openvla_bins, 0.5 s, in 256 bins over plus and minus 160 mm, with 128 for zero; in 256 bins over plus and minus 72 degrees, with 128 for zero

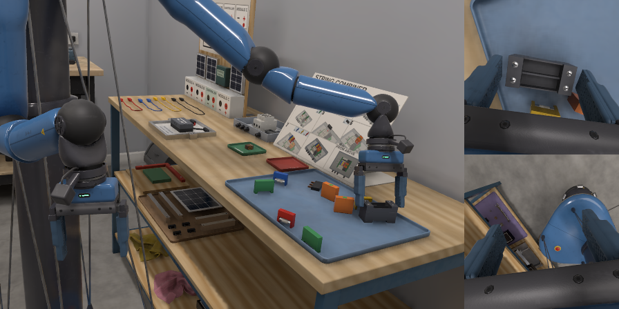R -241 164 767, 1 97 25, -99 4 -10, 94. L 355 114 1065, -3 100 -2, -99 -4 -12, 91. Base. Camera 472, 8 -94 -32

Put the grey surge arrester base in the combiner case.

128 128 128 128 128 128 255 128 129 128 128 128 128 179 128 128 128
